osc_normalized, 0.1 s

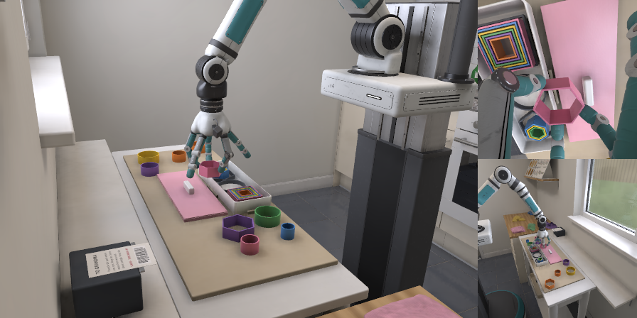R 561 -23 108, 1 1 -100, 40 -92 0, 58, tips 0 -36 147, 106 -35 134, 22 30 146, -22 30 146, -108 -35 133. Base. Camera 931 947 496, -40 -85 -34, -91 41 2

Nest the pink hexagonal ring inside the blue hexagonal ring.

[-0.081, -0.123, -0.001, 0.000, -0.003, -0.152, 0.32, 0.000, 0.000, 0.000, 0.000, 0.000, 0.000, 0.000, 0.000, 0.000, 0.000, 0.000, 0.000, 0.000, 0.000, 0.000, 0.000, 0.000, 0.000]
